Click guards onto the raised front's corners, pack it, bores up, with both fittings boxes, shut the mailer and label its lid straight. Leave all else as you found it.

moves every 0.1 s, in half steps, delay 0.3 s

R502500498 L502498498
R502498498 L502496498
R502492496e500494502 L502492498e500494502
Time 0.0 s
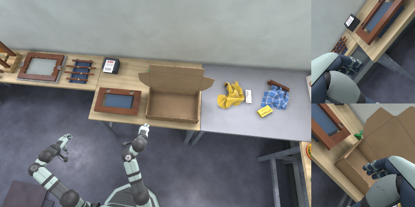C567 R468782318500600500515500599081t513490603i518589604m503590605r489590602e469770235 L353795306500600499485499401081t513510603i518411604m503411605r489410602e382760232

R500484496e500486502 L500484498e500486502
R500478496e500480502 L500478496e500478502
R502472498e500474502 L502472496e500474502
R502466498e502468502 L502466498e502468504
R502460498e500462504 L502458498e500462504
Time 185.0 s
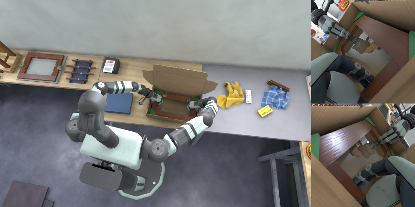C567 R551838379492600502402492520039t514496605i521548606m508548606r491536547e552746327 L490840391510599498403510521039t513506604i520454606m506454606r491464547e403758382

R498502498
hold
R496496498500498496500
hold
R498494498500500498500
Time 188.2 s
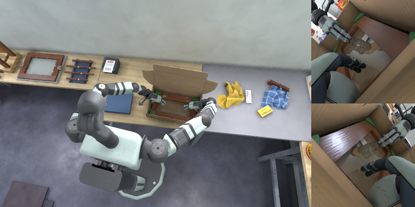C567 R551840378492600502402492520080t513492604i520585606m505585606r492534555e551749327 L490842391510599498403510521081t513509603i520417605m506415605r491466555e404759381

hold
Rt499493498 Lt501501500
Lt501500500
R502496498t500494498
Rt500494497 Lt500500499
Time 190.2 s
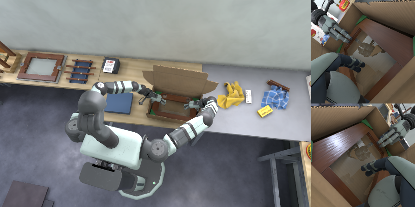C567 R551836379493600502402492520081t514490603i520585606m505585605r491534556e553744327 L490837391510599499403510521078t514505604i520415605m506414605r491466556e403757382

R498430498 L496430498t499505500e486466509
R498428498t502498499 L496428496t499505500
R498428498t501500501 L496430496
R498428498t498501502 L498430498
R498448498t497502502 L498448498
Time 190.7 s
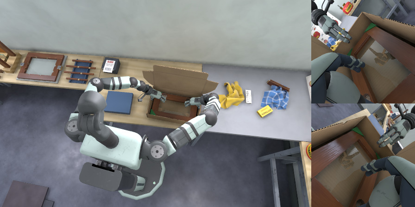C567 R551819378493600502402493520081t513488601i520585606m505585605r491534556e555727323 L490821391510599499403510521081t513509604i520415605m506414605r491466556e398746385

R498476498t500501501
Rt501500500
hold
L496498498
hold
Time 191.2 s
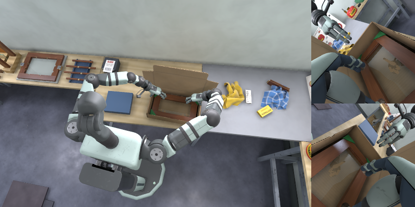C567 R551806378493600502402493520081t512489603i520585606m505585605r491534556e554720321 L490808391510599499403510521081t512511603i520415605m506414605r491466556e397739386

R488494502500502500500t499505502i500499500m500499500 Lt500496501i500502500m500502500
R461478526500514500500t500509502r500500499 Lt500493501i500505500m500505500
R432468549498524500500t500513503i499497501m500496500r500500498 Lt500490501i500505500
R414478557496530500500t500502501i499500500m500499500r501500500 Lt500490501i500505500m500505500
R414496553496528500500t500506501i500496500m500496500r500500499 Lt500496500i500504500m500505500
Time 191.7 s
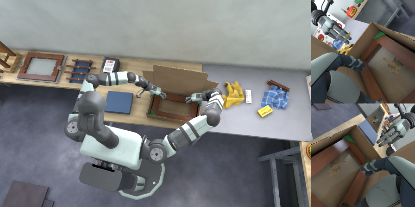C567 R551806379493600502402493521081t513490603i520584606m505585605r492534556e554719321 L489808391510600499403510521081t512510603i520415605m506415605r491466556e397739386

R447502530498518500500t500512502i500492501m500493500r500500498 Lt500500499
Rt500496499i500502499m500502500r500500501 L500500498i500501500m500501500
Ri500505499r500500502 Lt500493500i500504500m500503500r500500499
Lt500500499i500501500m500501500r501500500
Lt500498500i500501500m500502500
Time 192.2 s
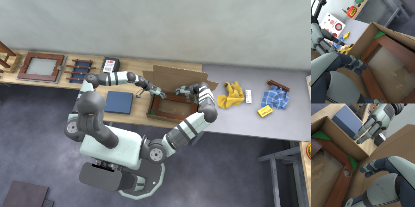C567 R533803391494600500409494541064t513502606i520579606m505580605r492534554e551715325 L489808391510599498403510521064t513499605i520423605m506423605r491466556e397739386

Lt500502500i500498500m500499500
R496498500 Lr499500500
R498500500 L498500500r499500500
hold
hold
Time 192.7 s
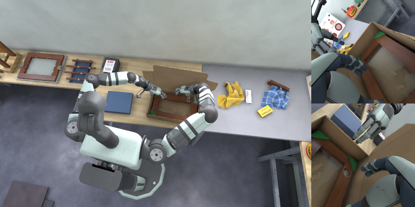C567 R533803391494600501409494542077t513494605i520584605m505584605r492534556e551715324 L490808391510600499403510521060t513497605i520425605m506424605r492466555e397739386

hold
hold
B500498500
B502494499
B503487497
B505481496
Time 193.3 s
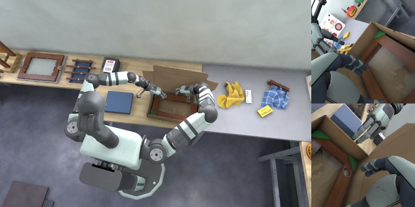C567 R533803391494600501409494542077t513494605i520584605m505584605r492534556e551716324 L490809391510600498403510521062t513498605i520423605m506423605r491466555e397739386

B506475495
B508468493
B509463492
B510458491
R500498498 B511453490
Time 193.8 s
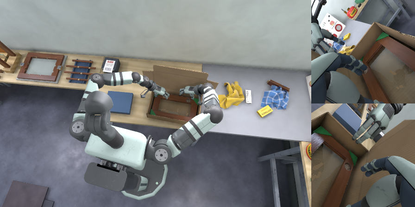C567 R544803390494600501410494543077t513494605i520584605m505584605r492534556e564716322 L501809390510599498403510522062t513498605i520423605m506423605r491466555e411739386

B513449489
B514446488
B514443488
B514439488
B515437487
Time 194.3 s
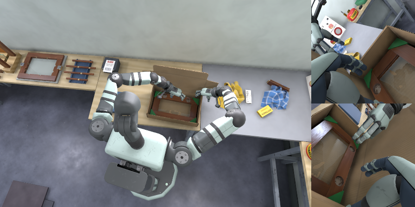C567 R570803385494600501411494546077t513494605i520584605m505584605r492534556e585716318 L527809387510599498404510525062t513498605i520423605m506423605r491466555e435739387

B515436486
B515436486
B515436486
B515436487
B515437487
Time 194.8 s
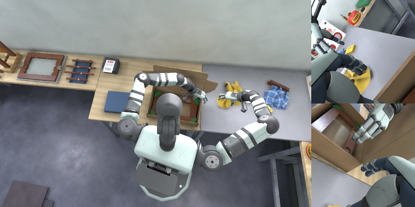C567 R610803378494600501414494550077t513494605i520584605m505584605r492534556e621715309 L566809382510600498405510530062t513498605i520423605m506423605r491466555e474739385

L498498498 B515440487
B514443487
B513445489
B512450490
B511454490
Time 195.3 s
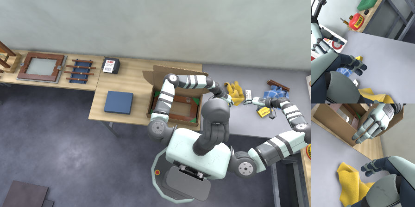C567 R650803367494600502416494555077t513494605i520584605m505584605r492534556e657715299 L606809374509600497407510535062t513498605i520423605m506423605r491466555e514739382

B510458491
B509464492
B508469493
B506476495
B505481496
